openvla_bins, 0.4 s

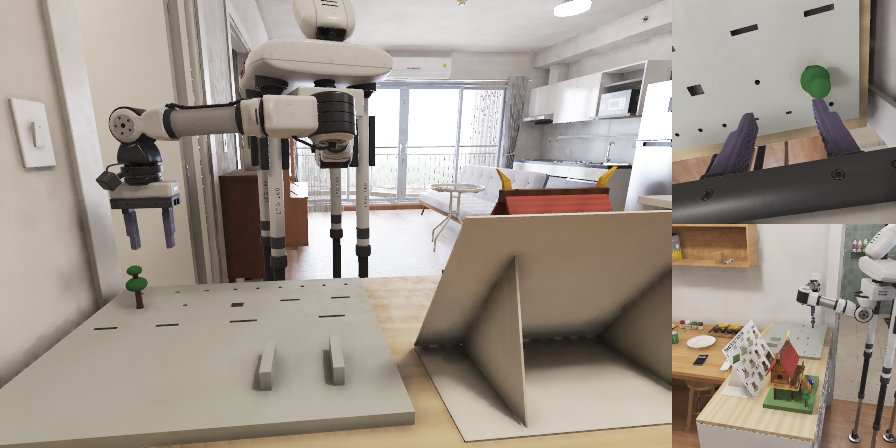R -367 37 669, 1 97 24, -100 4 -9, 56. Base. Camera 344, -1 -97 -23

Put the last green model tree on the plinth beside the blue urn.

101 151 128 129 128 128 129 128 128 128
